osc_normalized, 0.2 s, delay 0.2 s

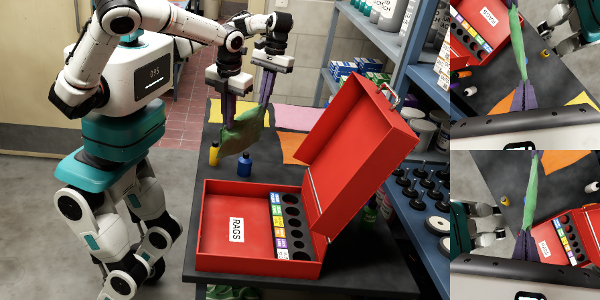R 396 1 243, 3 14 -99, 98 -22 0, 2. L 441 199 242, -3 -14 -99, -97 23 0, 2. Base. Camera 750 -1001 780, -29 81 -51, 92 38 9

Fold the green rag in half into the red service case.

[0.097, -0.121, -0.005, 0.001, -0.056, 0.091, 1.00, 0.027, -0.109, 0.005, 0.001, -0.055, 0.092, 1.00, 0.000, 0.000, 0.000]
